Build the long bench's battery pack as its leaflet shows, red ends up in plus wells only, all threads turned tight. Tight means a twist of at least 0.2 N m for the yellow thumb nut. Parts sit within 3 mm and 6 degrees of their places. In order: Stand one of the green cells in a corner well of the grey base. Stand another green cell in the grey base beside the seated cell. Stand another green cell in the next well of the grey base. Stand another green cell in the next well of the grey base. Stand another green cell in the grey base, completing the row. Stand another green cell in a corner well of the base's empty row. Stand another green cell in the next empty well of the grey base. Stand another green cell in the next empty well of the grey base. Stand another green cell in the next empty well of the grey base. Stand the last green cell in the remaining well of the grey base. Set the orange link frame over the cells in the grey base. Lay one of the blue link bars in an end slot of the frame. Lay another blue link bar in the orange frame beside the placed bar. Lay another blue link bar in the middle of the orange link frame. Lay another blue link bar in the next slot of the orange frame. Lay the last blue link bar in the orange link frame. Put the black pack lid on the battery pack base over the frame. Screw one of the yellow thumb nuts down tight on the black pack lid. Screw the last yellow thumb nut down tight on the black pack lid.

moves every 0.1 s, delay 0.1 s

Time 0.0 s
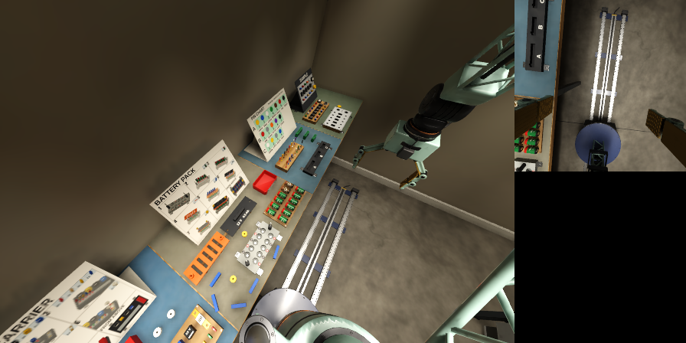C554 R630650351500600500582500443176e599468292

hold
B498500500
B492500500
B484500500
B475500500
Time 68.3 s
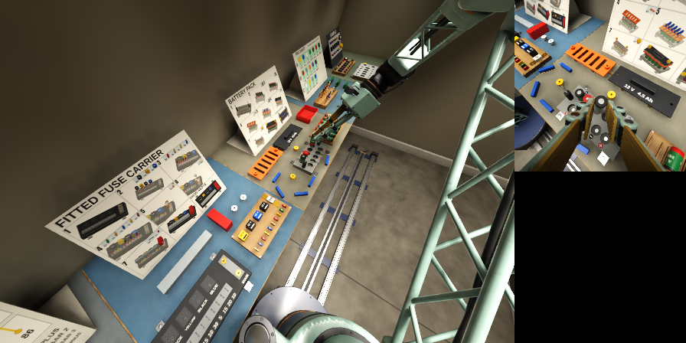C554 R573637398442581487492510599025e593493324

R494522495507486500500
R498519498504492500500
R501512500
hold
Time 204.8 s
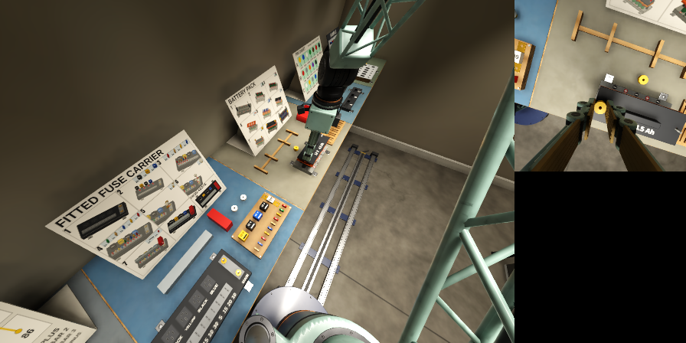C554 R558637373500600500553500584023e556463297

R500501501500540500500
R500501501500540500500
R500501501501539500500
R500501501501539500500
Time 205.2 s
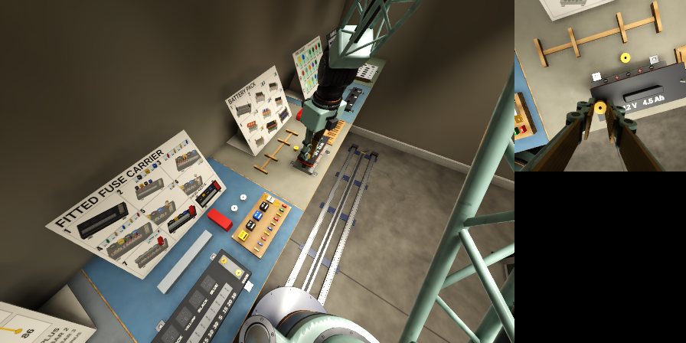C554 R558637373500600500592500539023e556463297

R500501501500540500500
R500501501500540500500
R500501501501539500500
R500501501500539500500
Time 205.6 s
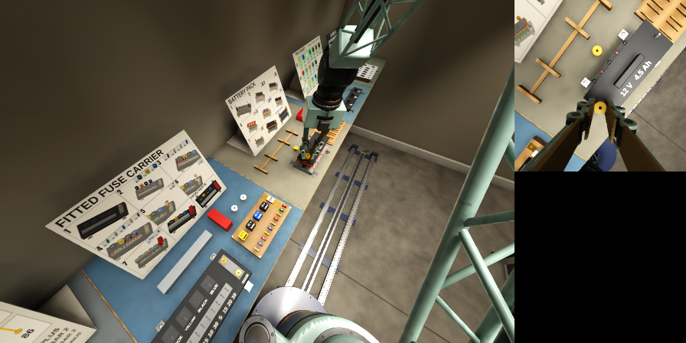C554 R558637373500600500598500479023e556463297

R500501501500540500500
R500501501500539500500
R500501501501539500500
R500501501501539500500
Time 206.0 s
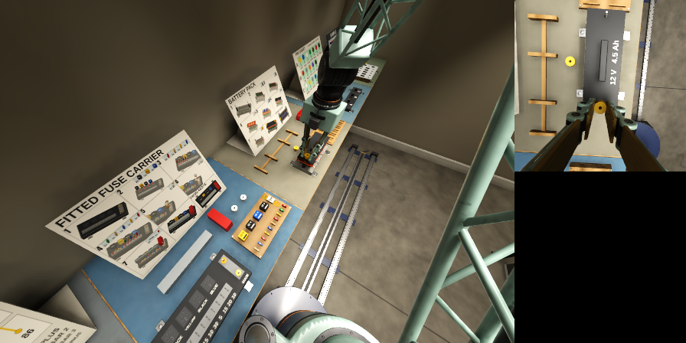C554 R558637373500600499568500427023e556463297

R500501500500539500500
R501501501500540500500
R501501500500540500500
R500501500500539500500
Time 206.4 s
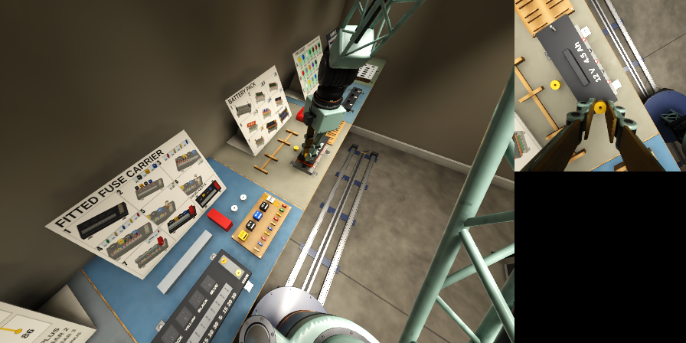C554 R558637373500600500514500401023e556463297

R500501500500539500500
R500501500500539500500
R501501500500540500500
R501501500500540500500
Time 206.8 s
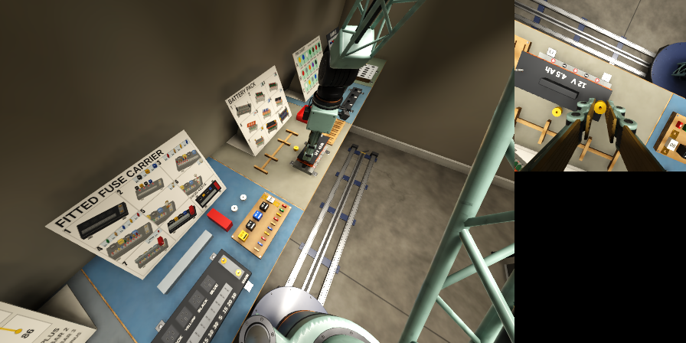C554 R558637373500600500455500411023e556463297

R500501500500539500500
R500501500500539499500
R500501500500539500500
R500501500500537500500
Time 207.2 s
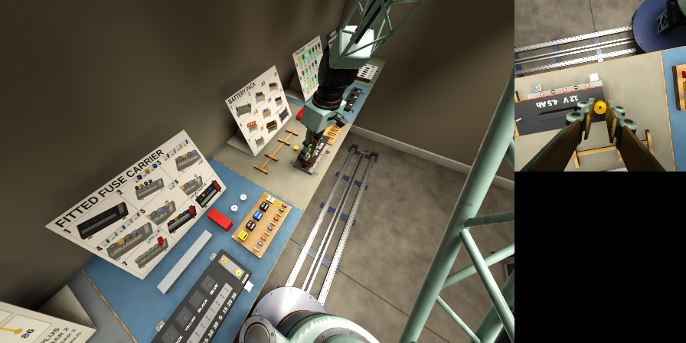C554 R558637373500600500412500452023e556463297

R500501500500523500500
hold
hold
R500500500500500500500
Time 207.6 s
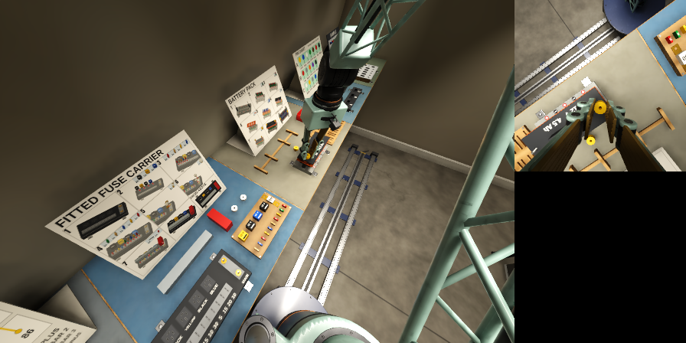C554 R558637373500600500402500479023e556463297

hold
hold
hold
R500501500500496500511
R500501500500491500500
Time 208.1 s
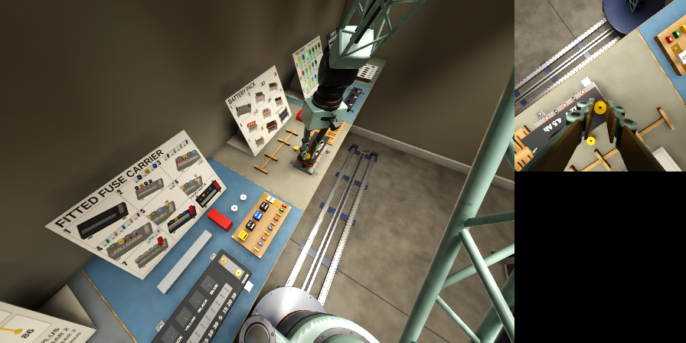C554 R558637373500600500403500477023e556463297

R500501500500479500500
R500501500500466500500
R500500500500461500500
R500500500500461500500
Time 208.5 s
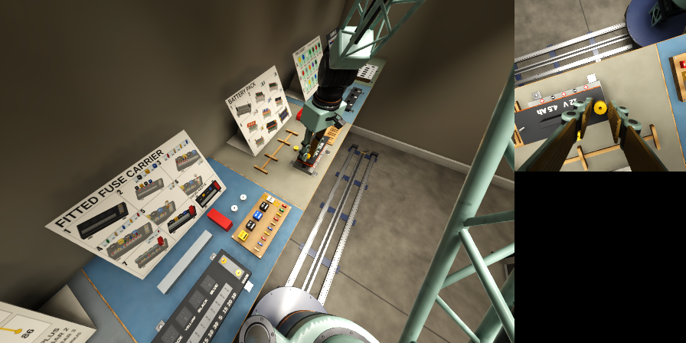C554 R558638373500600500422500437034e556463297

R500500500500461500500
R500500500500461500500
R500500500500461500500
R500500500500461500500
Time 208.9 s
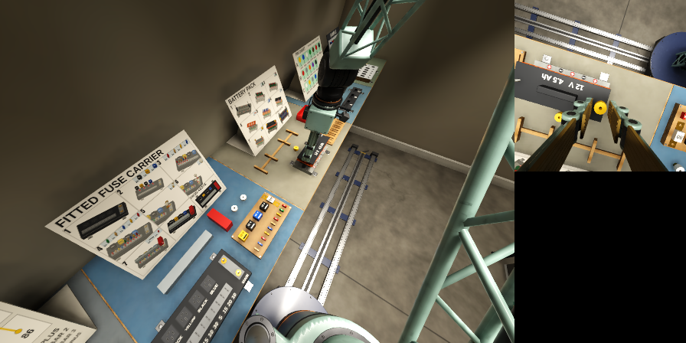C554 R558638373500600500472500404034e556463297

R500500500500461500500
R500500500500461500500
R500500500500461500500
R500500500500461500500
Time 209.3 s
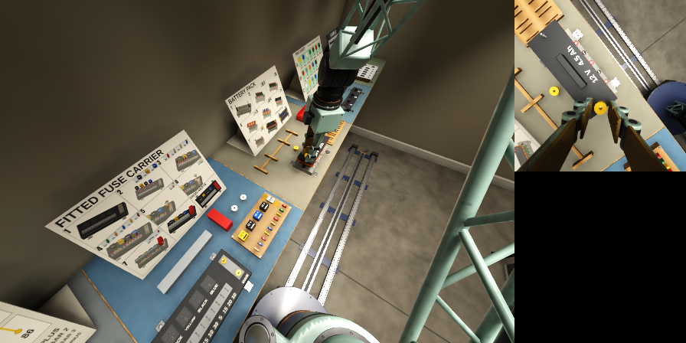C554 R558638373500600500531500405034e556463297

R500499500500461500500
R500499500500461500500
R500500500500461500500
R500501500500461500500
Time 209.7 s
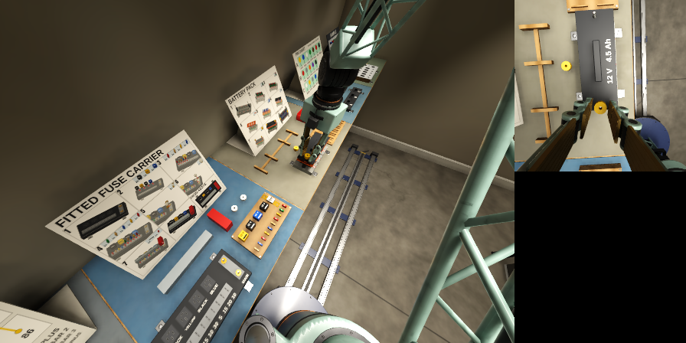C554 R558637373500600500580500439034e556463297

R500500500500461500500
R500500500500461500500
R500500500500461499500
R500500500500461499500
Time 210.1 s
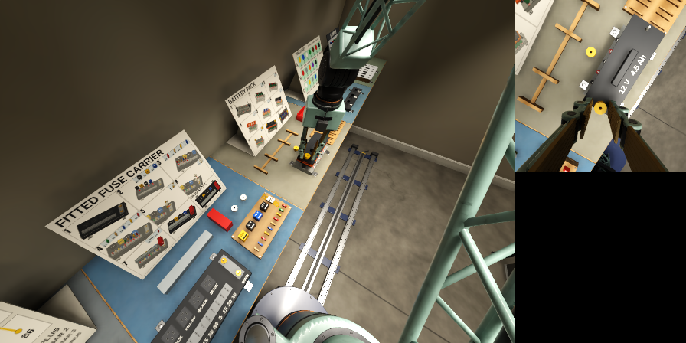C554 R558638373500600500600500495034e556463297

R500499500500461500500
R501500500500461500500
R500500500500461500500
R500500500500461500500
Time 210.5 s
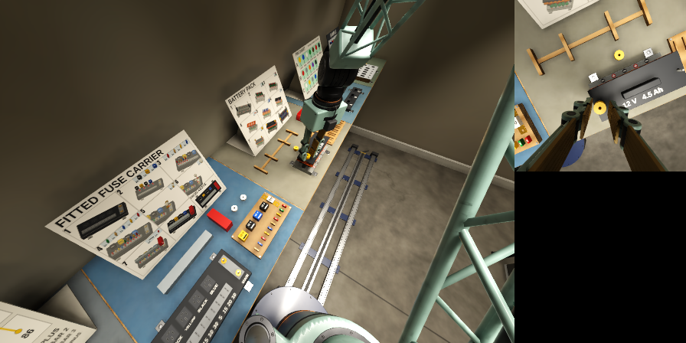C554 R558637373500600500585500553034e556463297

R500500500500461500500
R500500500500461500500
R500500500500461500500
R500500500500461500500
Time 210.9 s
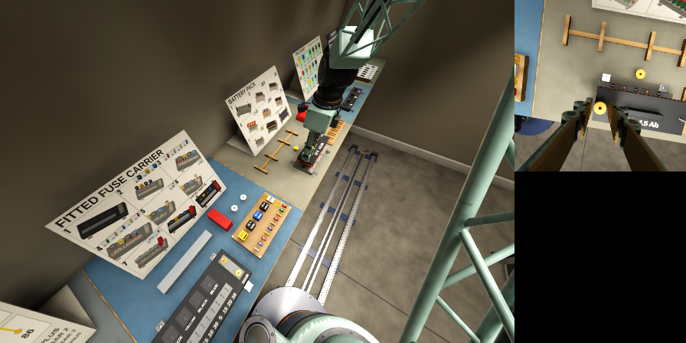C554 R558637373500600500540500592034e556463297

R500500500500461500500
R500500500500461500500
R500500500500461500500
R500500500500461500500
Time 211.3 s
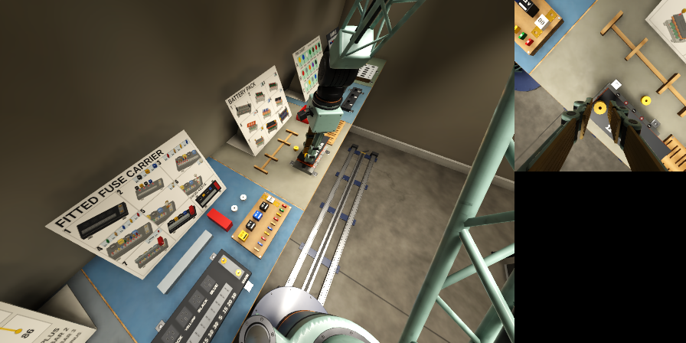C554 R558637373500600500480500598034e556463297

R500500500500462500500
R500500500500461500500
R500500500500461500500
R500500500500461500500
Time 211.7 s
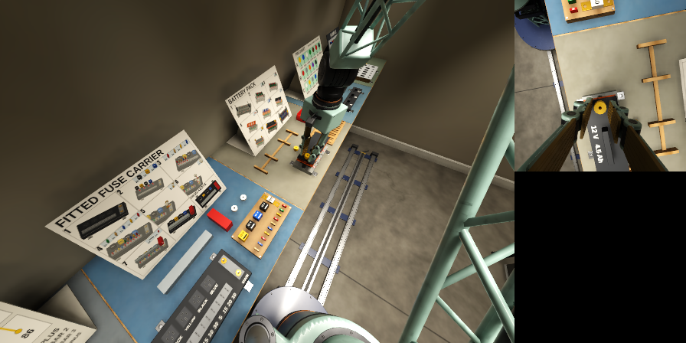C554 R558637373500600500429500570034e556463297

R500500500500461500500
R500500500500464500500
R500500500500478500500
hold
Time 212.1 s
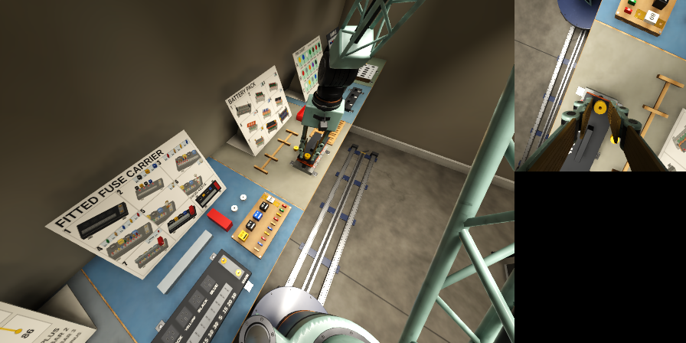C554 R558637373500600500404500528034e556463297

hold
hold
R500500500500503500480
R500500500500509500500
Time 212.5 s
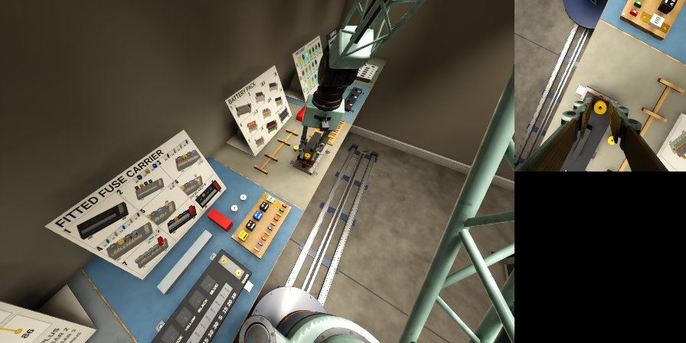C554 R558637373500600500404500529034e556463297

R500500500500521500500
R500500500500533500500
R500500500500539500500
R500500500500540500500
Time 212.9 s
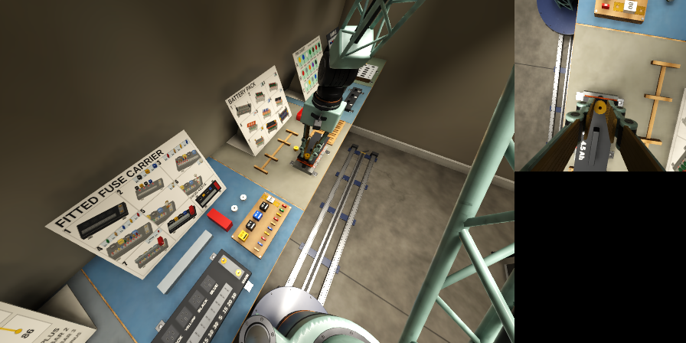C554 R558637373500600500426500567024e556463297

R500500500500539500500
R500500500500539500500
R500500500500539500500
R500500500500539500500
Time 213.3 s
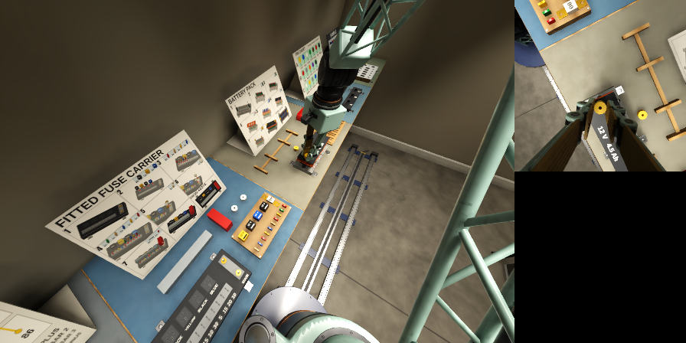C554 R558637373500600500478500597024e556463297

R500500500500539500500
R500500500500539500500
R500500500500539500500
R500500500500539500500
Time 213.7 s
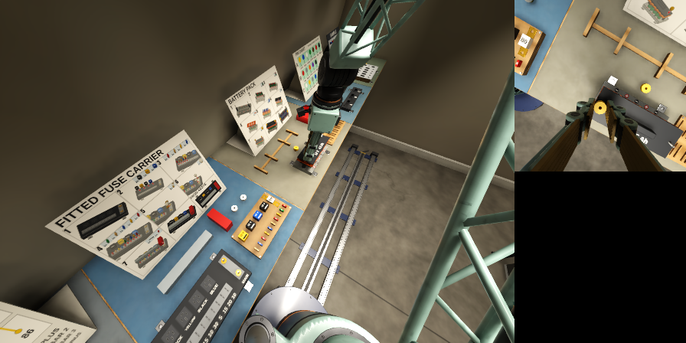C554 R558637373500600500537500593024e556463297

R500500500500539500500
R500500500500539500500
R500500500500539500500
R500500500500539500500
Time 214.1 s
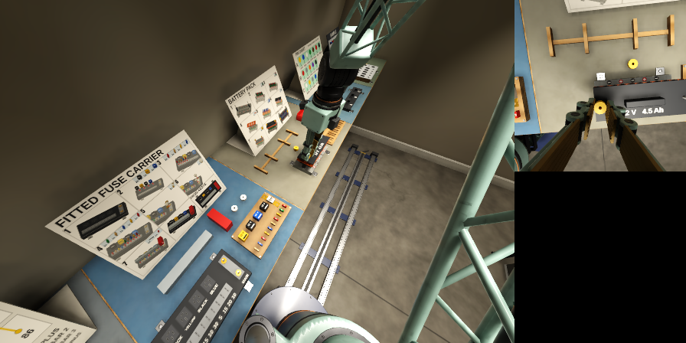C554 R558637373500600500583500556024e556463297

R500500500500539500500
R500500500500539500500
R500500500500539500500
R500500500500540500500
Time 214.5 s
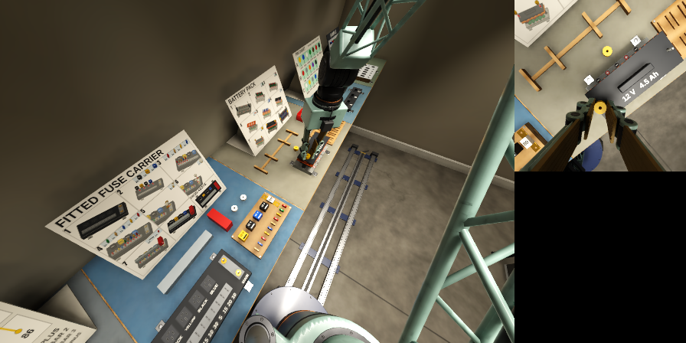C554 R558637373500600500600500499024e556463297

R500500500500539500500
R500500500500539499500
R500500500500539499500
R500500500500539500500
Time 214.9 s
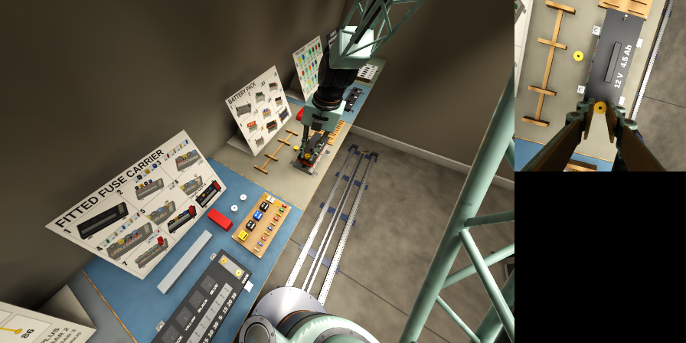C554 R558638373500600500582500442024e556463297

R500500500500539500500
R500500500500539500500
R500500500500539500500
R500500500500540501500
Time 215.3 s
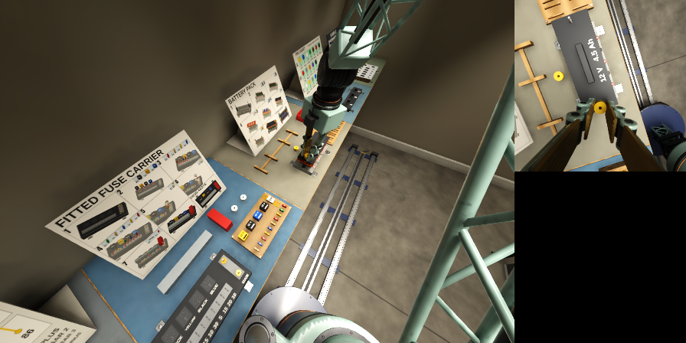C554 R558638373500600500535500406024e556463297

R500500500500540500500
R500500500500539500500
R500500500500539500500
R500500500500539500500
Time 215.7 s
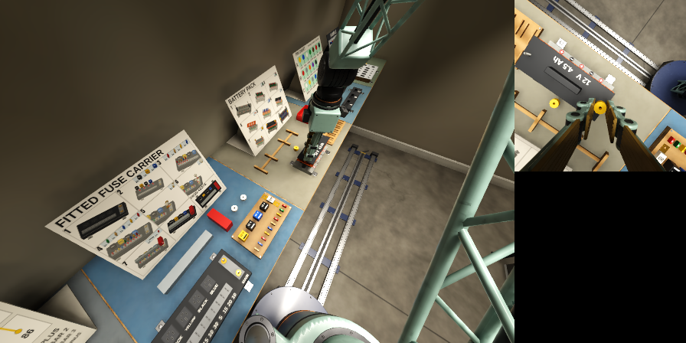C554 R558638373500600500475500403024e556463297

R500500500500539500500
R500500500500539500500
R500500500500539500500
R500500500500539500500
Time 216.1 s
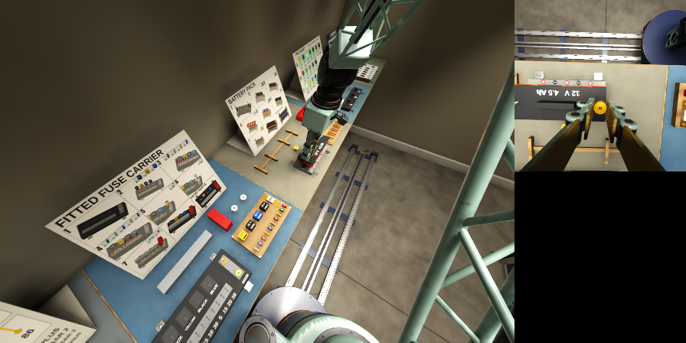C554 R558638373500600500424500435024e556463297

R500500500500539500500
R500500500500536500500
R500500500500522500500
R500499500500508500500
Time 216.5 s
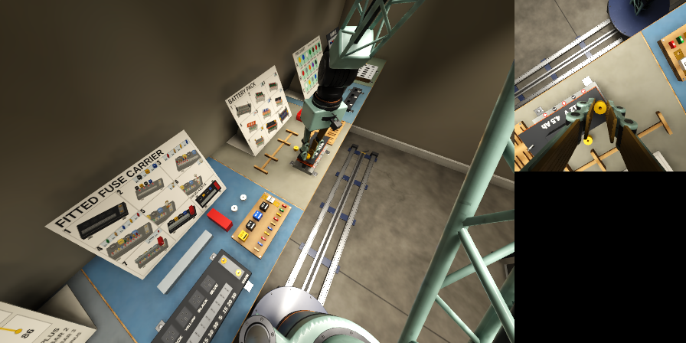C554 R558638373500600500402500478024e556463297

hold
hold
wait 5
R500498499500496500510
R500498499500491500500
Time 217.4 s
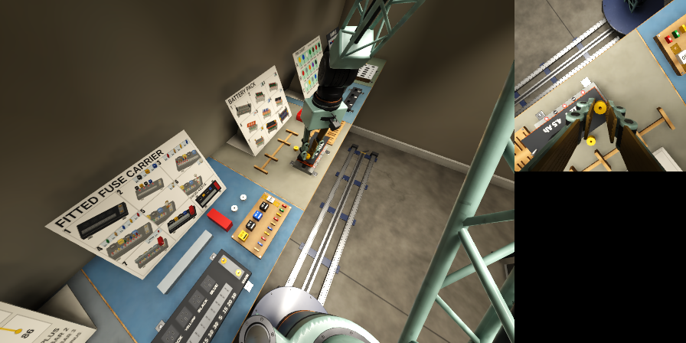C554 R558638373500600500403500477024e556463297

R500498499500479500500
R500499500501467500500
R500501500500461500500
R500500500500461500500
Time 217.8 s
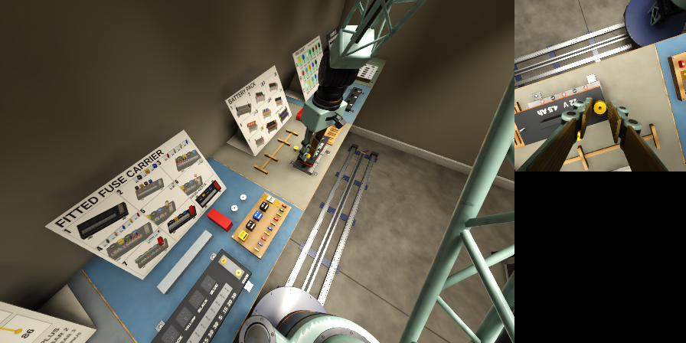C554 R558637373500600500422500438034e556463297

R500500501500461500500
R500500500500461500500
R500500500500461500500
R500500500500460500500
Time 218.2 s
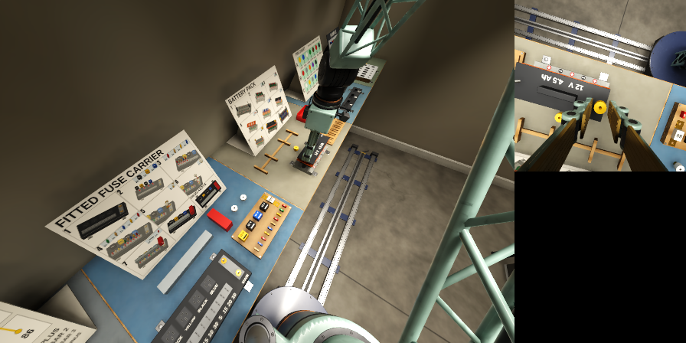C554 R558637373500600500471500404034e556463297

R500500500500461500500
R500500500500461500500
R500500500500461500500
R500500500500461500500
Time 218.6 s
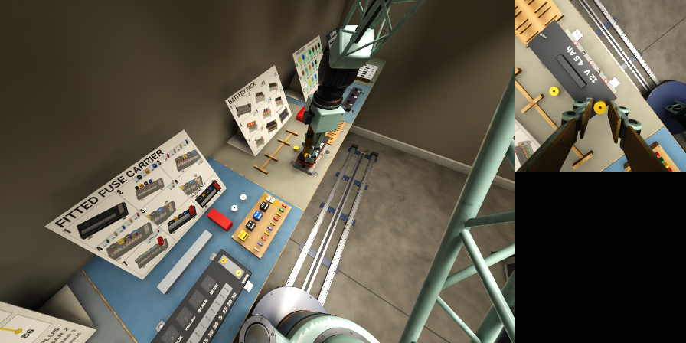C554 R558637373500600500531500405034e556463297

R500500500500461500500
R500500500500461500500
R500500500500461500500
R500500500500461500500
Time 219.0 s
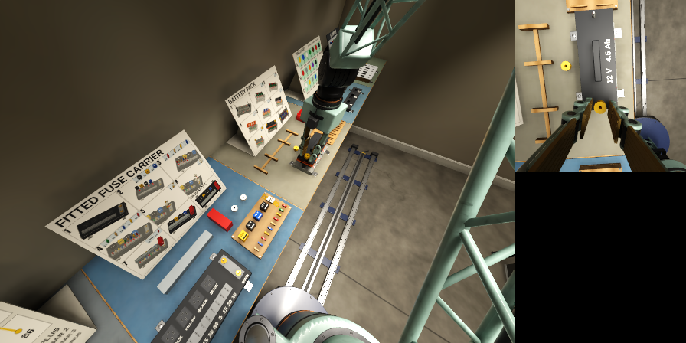C554 R558637373500600500579500439034e556463297

R500500500500461500500
R500500500500461500500
R500500500500461500500
R500500500500461500500
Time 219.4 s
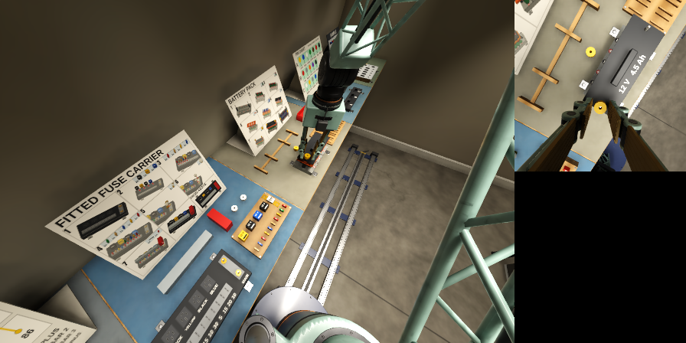C554 R558637373500600500600500495034e556463297

R500500500500461500500
R500500500500461500500
R500500500500461500500
R500500500500461500500
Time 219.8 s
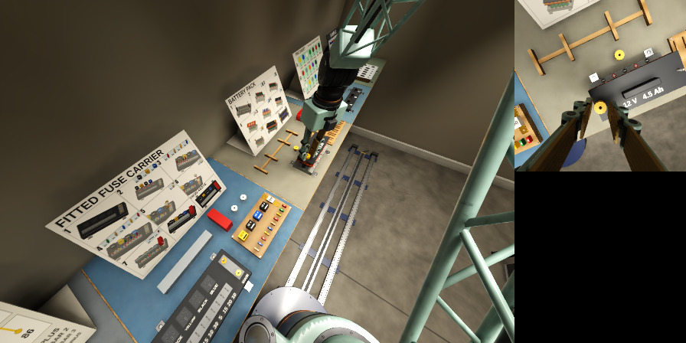C554 R558637373500600500585500553034e556463297

R500500500500461500500
R500500500500461500500
R500500500500461500500
R500500500500461500500
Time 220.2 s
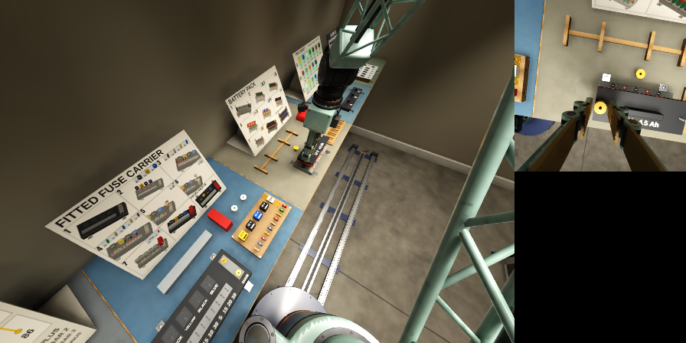C554 R558637373500600500540500592034e556463297

R500500500500461500500
R500500500500461500500
R500500500500461500500
R500500500500461500500
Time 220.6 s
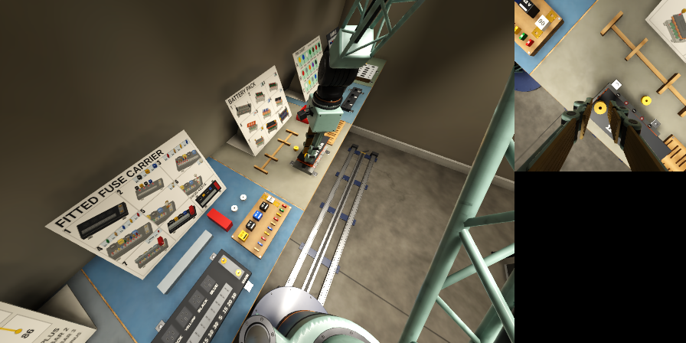C554 R558637373500600500481500598034e556463297

R500500500500461500500
R500500500500461500500
R500500500500461500500
R500500500500461500500
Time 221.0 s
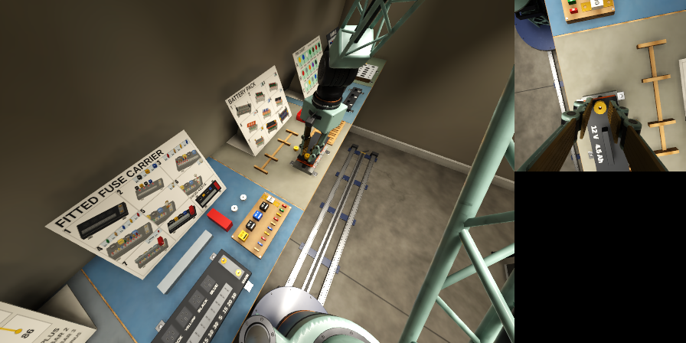C554 R558637373500600500429500570034e556463297

R500500500500461500500
R500500500500464500500
R500500500500478500500
hold
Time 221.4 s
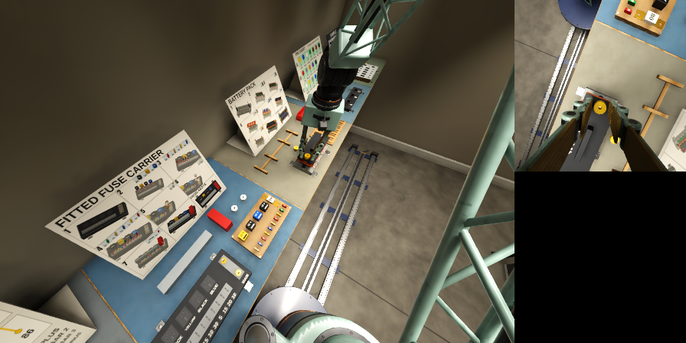C554 R558637373500600500404500528034e556463297

hold
hold
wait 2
R500501500
hold
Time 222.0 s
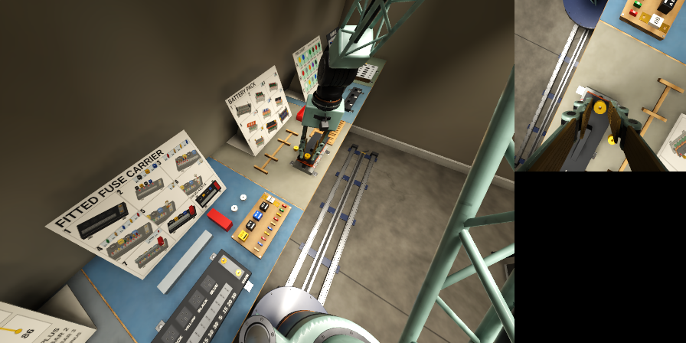C554 R558637373500600500404500528034e556463297

hold
hold
R500500500500503500480
R500500500500508500500
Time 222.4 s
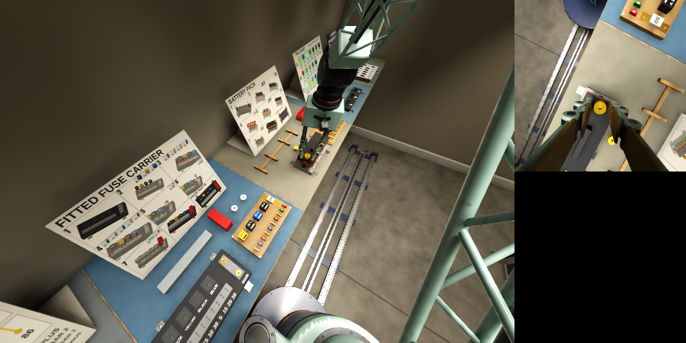C554 R558637373500600500404500529034e556463297

R500500500500521500500
R500500500500533500500
R500500500500539500500
R500500500500539500500
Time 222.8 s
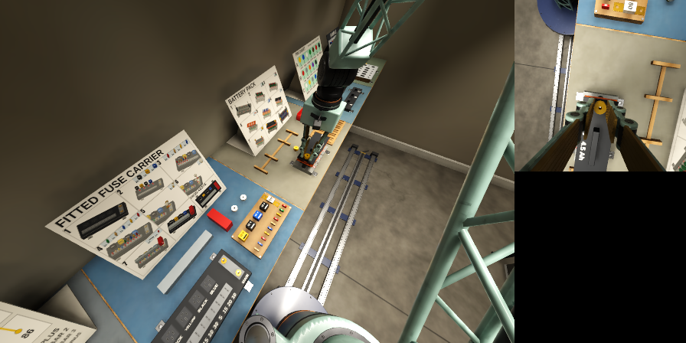C554 R558637373500600500426500567025e556463297

R500500500500539500500
R500500500500539500500
R500500500500539500500
R500500500500539500500
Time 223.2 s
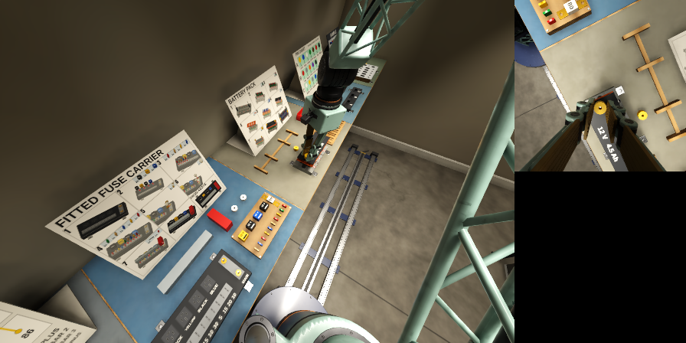C554 R558637373500600500477500597025e556463297

R500500500501539500500
R500500500501539500500
R500500500500539500500
R500500500500539500500
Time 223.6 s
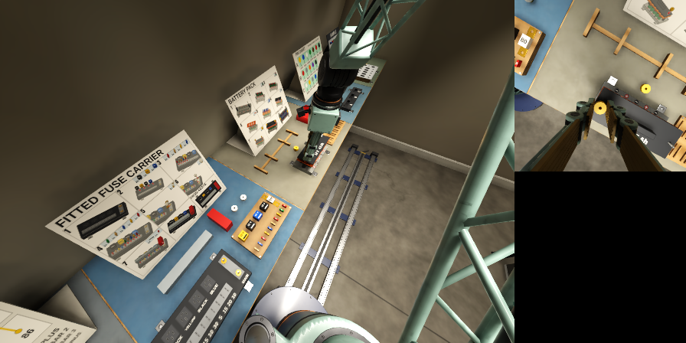C554 R558638373500600500536500593025e556463297

R500500500500539500500
R500500500500539500500
R500500500500539500500
R500500500500539500500
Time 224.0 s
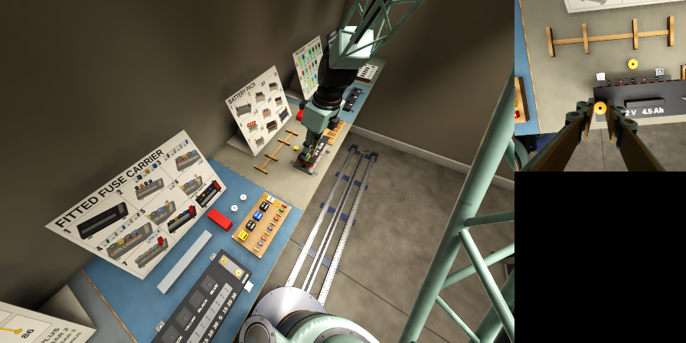C554 R558638373500600500583500556025e556463297

R500500500500539500500
R500500500500539500500
R500500500500539500500
R500500500500539500500
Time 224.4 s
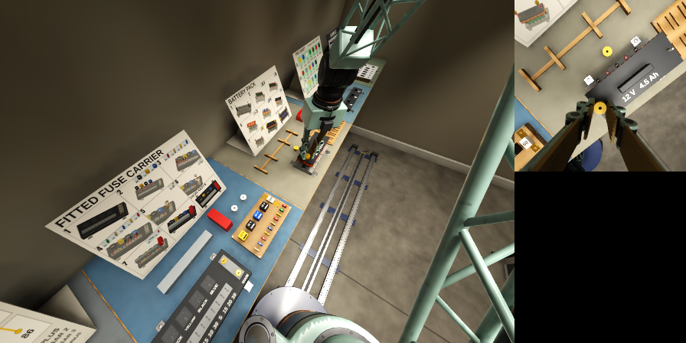C554 R558638373500600500600500499025e556463297

R500500500500539500500
R500500500500539500500
R500500500500539500500
R500500500500539500500
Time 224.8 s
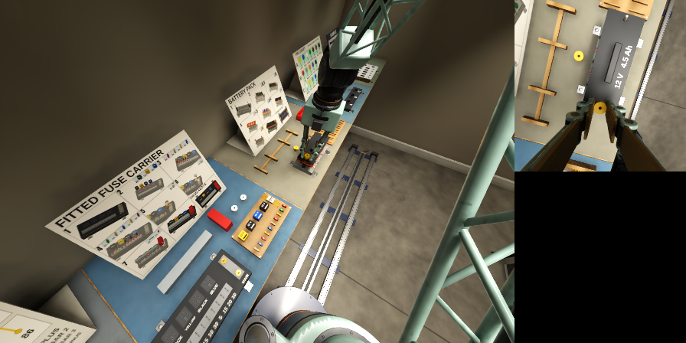C554 R558638373500600500582500443025e556463297

R500500500500540500500
R500500500500539500500
R500500500500539500500
R500500500500539500500
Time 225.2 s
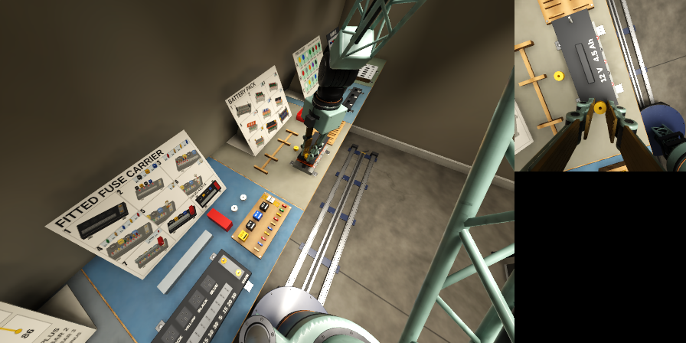C554 R558638373500600500535500406025e556463297

R500500500500539500500
R500500500500539500500
R500500500500539500500
R500500500499539500500
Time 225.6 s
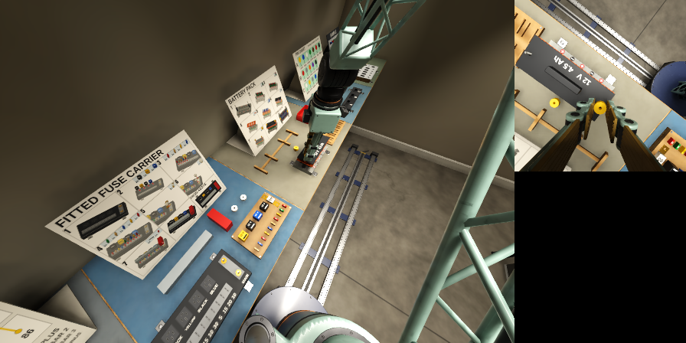C554 R558638373500600500476500403025e556463297

R500500500499539500500
R500500500500539500500
R500500500500539500500
R500500500500539501500
